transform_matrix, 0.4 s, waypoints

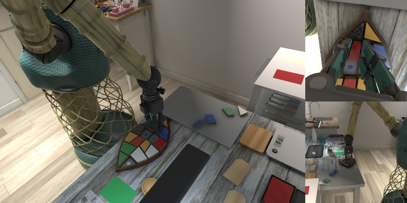R 608 -293 46, 0 0 -100, 87 -49 0, 29. Camera 868 -811 668, -34 68 -65, 93 36 -10
matrix: 0.493 0.870 -0.003 0.608 0.870 -0.493 -0.003 -0.293 -0.004 -0.001 -1.000 0.046; gripper: 0.029

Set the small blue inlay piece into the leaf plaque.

matrix: 0.507 0.862 0.003 0.736 0.862 -0.507 -0.003 -0.237 -0.001 0.004 -1.000 0.064
